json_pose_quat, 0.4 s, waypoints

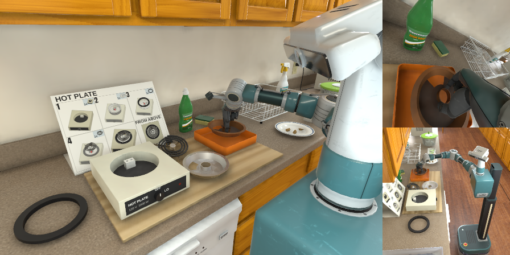R 635 -391 81, 0 1 -100, 77 -64 0, 21, tips 15 21 124, 15 69 126, 6 45 63, -10 42 56, -22 41 51. Base. Camera -20 322 493, 72 -57 -40, -62 -79 0
{"arm": {"position": [0.635, -0.391, 0.081], "rotation": [0.003, -0.905, -0.426, -0.001], "gripper": 0.021, "thumb": [0.015, 0.021, 0.124], "index": [0.015, 0.069, 0.126], "middle": [0.006, 0.045, 0.063], "ring": [-0.010, 0.042, 0.056], "little": [-0.022, 0.041, 0.051]}, "base": [0.000, 0.000, 0.000]}

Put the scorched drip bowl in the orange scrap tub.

{"arm": {"position": [0.641, -0.386, 0.063], "rotation": [0.002, -0.909, -0.417, -0.001], "gripper": 0.007, "thumb": [0.016, 0.034, 0.122], "index": [0.017, 0.054, 0.122], "ring": [-0.010, 0.041, 0.057], "little": [-0.021, 0.041, 0.052]}}
